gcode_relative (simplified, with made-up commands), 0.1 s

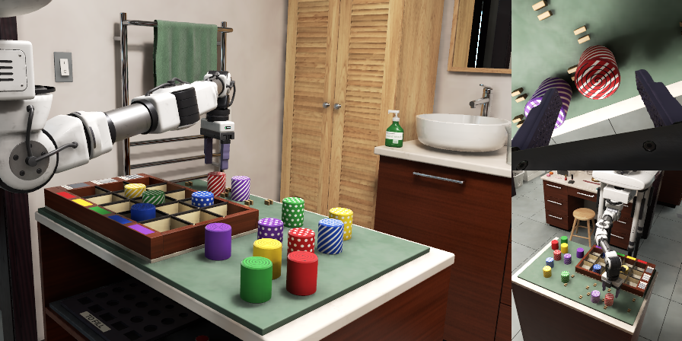R 886 260 107, -1 0 -100, 17 98 0, 76. Base. Camera -63 -834 405, 70 69 -22, 71 -71 3

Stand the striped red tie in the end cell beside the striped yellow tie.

G91 G1 X0.2 Y-0.4 Z0.1
